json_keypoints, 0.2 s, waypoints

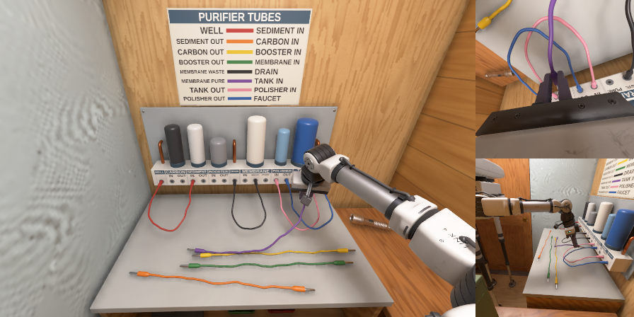R 819 -238 169, 42 -9 -90, 22 98 0, 13. Base. Head 0 28. Camera 261 0 619, 88 0 -47, 0 -100 0
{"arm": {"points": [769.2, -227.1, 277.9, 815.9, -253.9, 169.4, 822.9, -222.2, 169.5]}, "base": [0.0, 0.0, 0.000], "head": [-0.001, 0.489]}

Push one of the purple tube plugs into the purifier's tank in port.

{"arm": {"points": [809.8, -248.0, 270.4, 861.9, -260.0, 162.5, 862.4, -239.9, 162.4]}, "base": [0.1, 0.0, 0.000], "head": [0.001, 0.490]}
